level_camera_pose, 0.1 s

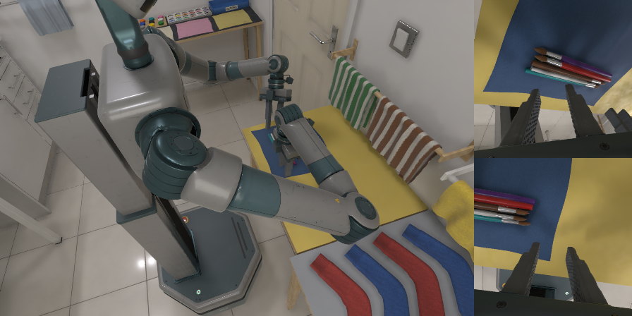R 106 813 603, 0 100 0, 29 0 -96, 42. L 79 807 821, -11 86 -50, 78 -24 -58, 40. Base. Camera 1641, -7 77 63, 100 9 0
R527703401500600500529500404042 L520702455489586450578476442040 B500500500

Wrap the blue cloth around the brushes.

L518701458489593464566480428040
